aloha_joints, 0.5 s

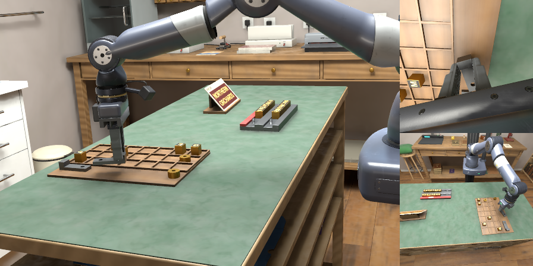R joints -20 71 32 0 77 -6, 677 221 913, 0 -1 -100, -43 90 0, 23. Torso joints 541. Base. Camera 13 1096 1243, 45 -86 -26, -89 -45 -6
[-0.344, 1.236, 0.565, -0.003, 1.344, -0.103, 0.21, 0.541, 0.000, 0.000, 0.000]

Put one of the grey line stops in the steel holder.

[-0.218, 1.041, 0.886, -0.006, 1.219, -0.451, 0.00, 0.541, 0.000, 0.000, 0.000]
